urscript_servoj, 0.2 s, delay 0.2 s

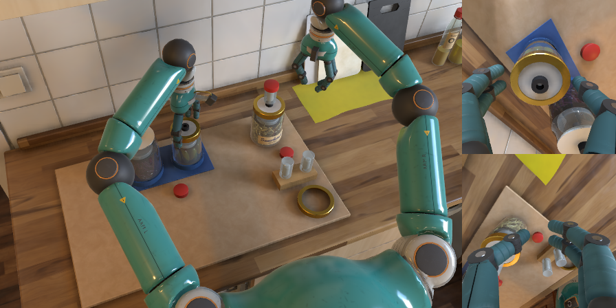R joints 145 53 -85 50 -72 111 -18, 620 -203 199, -1 -1 -100, -65 -76 1, 24, tips 0 -21 145, 12 20 147, -12 20 147. L joints 135 53 -74 68 -77 106 -164, 602 144 134, 1 -1 -100, -86 51 -1, 90, tips 0 54 146, 12 -53 147, -12 -53 147. Torso joints 326. Base. Camera -211 270 1021, 61 -19 -77, -27 -96 2
servoj([2.5252, 0.9185, -1.4773, 0.8743, -1.2629, 1.9435, -0.3173]) # right
rq_move(207) # right
set_thumb([0.000, -0.021, 0.145]) # right
set_index([0.012, 0.020, 0.147]) # right
set_middle([-0.012, 0.020, 0.147]) # right
servoj([2.3475, 0.9337, -1.2838, 1.1896, -1.3367, 1.8551, -2.8546]) # left
rq_move(72) # left
set_thumb([0.000, 0.054, 0.146]) # left
set_index([0.012, -0.053, 0.147]) # left
set_middle([-0.012, -0.053, 0.147]) # left
set_torso([0.326])
set_base([0.000, 0.000, 0.0000])

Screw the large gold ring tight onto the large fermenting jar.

servoj([2.5250, 0.9192, -1.4772, 0.8753, -1.2628, 1.9434, -0.3170]) # right
set_index([0.012, 0.020, 0.146]) # right
set_middle([-0.012, 0.021, 0.147]) # right
servoj([2.3772, 0.9199, -1.2787, 1.1467, -1.3331, 1.8875, -2.8705]) # left
rq_move(47) # left
set_thumb([0.000, 0.063, 0.146]) # left
set_index([0.012, -0.062, 0.147]) # left
set_middle([-0.012, -0.062, 0.147]) # left
set_base([0.000, 0.000, 0.0001])
